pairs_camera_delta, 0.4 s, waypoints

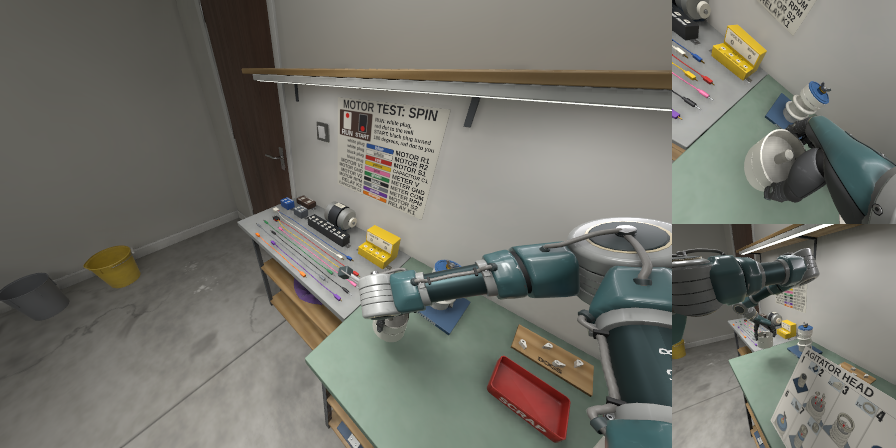R 144 243 594, 1 81 58, 70 -42 58, 84, tips 14 2 125, 21 103 125, 4 98 125, -13 95 122, -27 96 106. Base. Head 0 35. Camera 708, 0 -82 -58

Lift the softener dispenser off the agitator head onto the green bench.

position x=-55 y=+76 z=+6 rotation rx=-0.1 ry=-0.2 rz=+0.3 grip=-15 thumb thumb_x=+3 thumb_y=+53 thumb_z=-11 index index_x=-1 index_y=-30 index_z=+4 middle middle_x=+1 middle_y=-19 middle_z=-1 ring ring_x=+1 ring_y=-7 ring_z=+0 little little_x=+0 little_y=+0 little_z=+0 | base forward=+0 left=+0 turn_left=+0.0
